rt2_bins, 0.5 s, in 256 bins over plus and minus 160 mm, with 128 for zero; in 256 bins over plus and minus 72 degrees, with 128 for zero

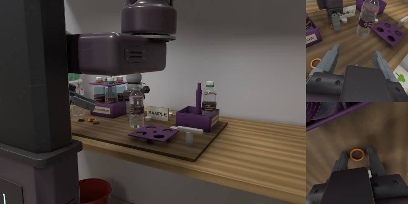R 481 117 27, 0 -1 -100, 98 -17 0, 48. L 267 181 112, 62 -66 -42, -72 -69 1, 80. Base. Camera -447 -482 315, 86 47 -20, 48 -88 0

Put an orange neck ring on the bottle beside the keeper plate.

0 128 128 127 128 128 128 155 128 128 128 128 128 128 39 128 128 128
